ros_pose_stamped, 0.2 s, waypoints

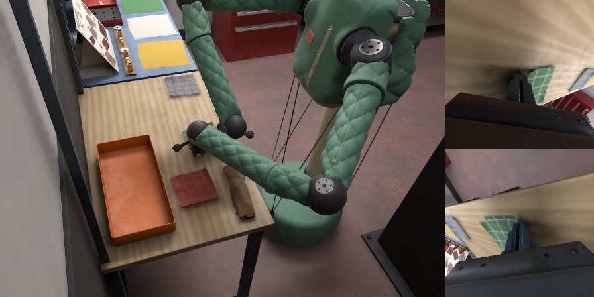R 568 113 873, 5 -50 -87, 1 87 -50, 4. L 682 111 874, -4 -49 -87, 2 -87 49, 4. Base. Camera 966 1176 2011, -25 -65 -72, -95 31 5
right_pose: {position: {x: 0.5682, y: 0.1132, z: 0.8727}, orientation: {x: -0.001, y: 0.966, z: -0.257, w: 0.025}}
right_gripper: {position: 0.0042}
left_pose: {position: {x: 0.6825, y: 0.1108, z: 0.8738}, orientation: {x: 0.966, y: 0.004, z: -0.024, w: 0.256}}
left_gripper: {position: 0.0042}
base: {forward: 0.0000, left: 0.0000, turn_left: 0.000}

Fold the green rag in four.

right_pose: {position: {x: 0.5681, y: 0.1135, z: 0.8753}, orientation: {x: -0.008, y: 0.968, z: -0.250, w: 0.032}}
right_gripper: {position: 0.0000}
left_pose: {position: {x: 0.6830, y: 0.1112, z: 0.8763}, orientation: {x: 0.968, y: -0.007, z: -0.035, w: 0.250}}
left_gripper: {position: 0.0000}
